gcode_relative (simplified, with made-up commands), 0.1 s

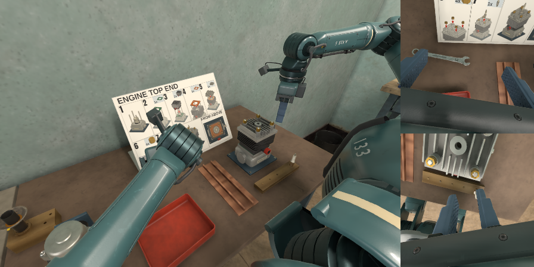R 371 -109 215, 0 1 -100, 48 -88 -1, 28. L 433 267 183, 69 -13 -71, -18 -98 1, 110. Base. Camera 70 389 525, 69 -43 -58, -54 -84 -2

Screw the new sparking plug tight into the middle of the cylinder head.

T1 G91 G1 X-6.0 Y-5.0 Z-3.1 A0.0 B-0.1 C8.9 S27.6
